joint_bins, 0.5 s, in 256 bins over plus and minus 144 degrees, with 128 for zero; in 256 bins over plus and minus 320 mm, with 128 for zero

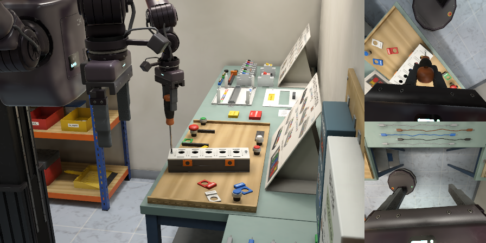R joints 2 138 -7 101 -74 46 104, 380 -484 428, 0 0 -100, 0 -100 0, 110. L joints 126 52 -130 133 -68 9 -154, 349 201 230, -1 -1 -100, -64 76 0, 31. Torso joints 858. Base. Camera 612 -1199 711, -15 92 -35, 99 14 -4

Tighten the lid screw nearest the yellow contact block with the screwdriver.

128 128 128 128 128 128 128 255 127 129 130 129 126 128 150 50 128 128 128 128
